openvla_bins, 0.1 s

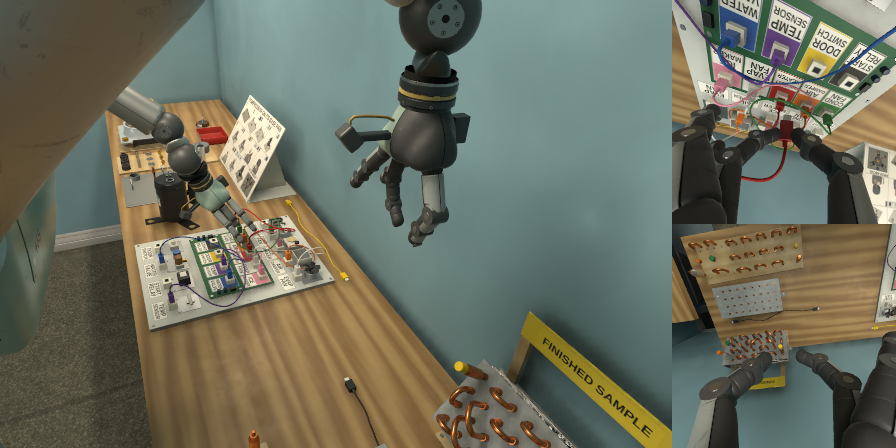R 87 -1 548, -5 85 52, -38 -50 78, 27, tips 0 -23 145, 23 103 129, 0 21 147, -23 103 129. L -290 -6 1235, 31 64 70, -67 -38 64, 9, tips 0 16 144, 23 -78 145, 0 -11 144, -23 -78 145. Base. Camera 807, 5 -85 -53

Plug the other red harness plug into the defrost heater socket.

128 128 128 128 128 128 54 128 128 128 128 128 128 128 128 128 128 128 128 130 117 141 136 141 126 0 128 125 125 128 128 128 128 132 123 128 128 128 128 128 128
